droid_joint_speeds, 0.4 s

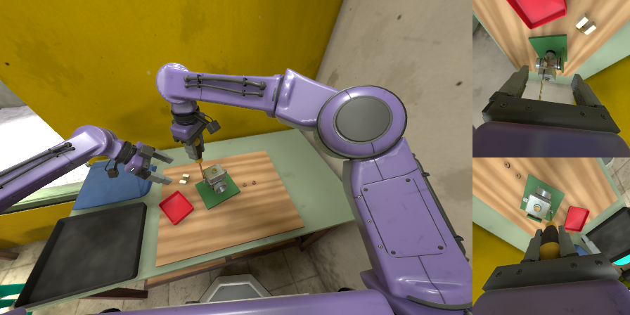R joints 127 -7 65 64 -12 -102 28, 489 98 280, 0 0 -100, -90 44 0, 30. L joints 107 73 74 110 -33 -73 -34, 487 213 198, 9 -64 -76, 99 14 0, 85. Torso joints 684. Base. Camera 129 -5 639, 67 -5 -74, -7 -100 0

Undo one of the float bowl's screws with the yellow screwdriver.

[0.32, -0.21, -0.51, -0.01, 0.54, 0.24, 1.85, 1.00, 0.00, 0.00, 0.00, 0.00, 0.00, 0.00, 0.00, 0.09, 0.001, 0.000, 0.000, 0.000]
